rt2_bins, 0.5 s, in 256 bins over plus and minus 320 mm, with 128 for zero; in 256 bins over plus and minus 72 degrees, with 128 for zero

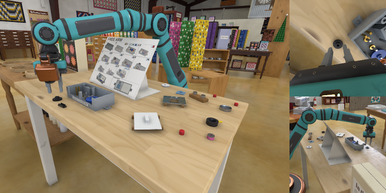R 888 -271 48, 0 0 -100, -82 57 0, 32. Base. Camera 1200 398 277, -78 -52 -36, -56 82 4

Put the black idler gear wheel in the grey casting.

0 128 128 119 128 128 128 180 128 128 128
